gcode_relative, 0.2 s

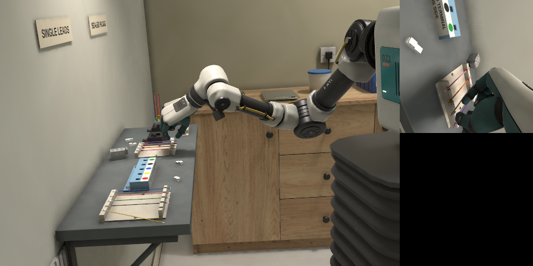R 498 -480 900, 10 -58 -81, 98 19 -1, 6, tips 15 32 125, 15 62 126, 6 44 74, -10 40 66, -21 39 59. Base. Camera 599 781 1267, -14 -95 -28, -98 16 -7

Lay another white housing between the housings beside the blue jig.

G91 G1 X-5.2 Y-49.9 Z-3.3 A0.3 B-0.3 C-6.1 S6.6
